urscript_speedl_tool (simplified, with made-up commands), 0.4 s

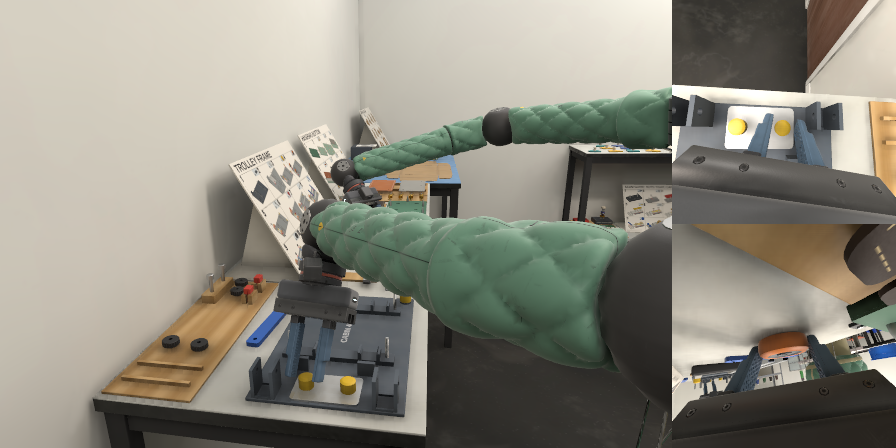R 107 399 1302, 43 64 -63, 83 0 56, 63. L -56 383 563, -19 85 -50, -93 0 36, 31. Base. Camera 1218, -1 29 96, 100 3 0

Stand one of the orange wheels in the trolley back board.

right: speedl(in_tool([-0.004, -0.002, -0.002, 0.00, -0.01, -0.01]), a=5)
right: rq_move(131)
left: speedl(in_tool([0.122, 0.021, -0.055, -0.01, -0.23, 0.00]), a=5)
left: rq_move(184)
set_base([0.000, 0.000, 0.000])
